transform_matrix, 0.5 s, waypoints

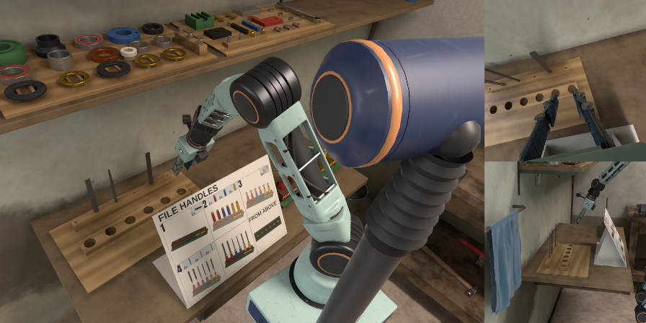R 581 70 190, 43 6 -90, 13 -99 0, 36. Base. Camera -155 450 942, 57 -50 -65, -59 -80 9
matrix: 0.895 0.130 0.427 0.581 0.118 -0.992 0.055 0.070 0.431 0.001 -0.903 0.190; gripper: 0.036
base: 0.000 0.000 0.000

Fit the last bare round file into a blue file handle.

matrix: 0.891 0.138 0.432 0.621 0.126 -0.990 0.057 0.255 0.436 0.004 -0.900 0.157
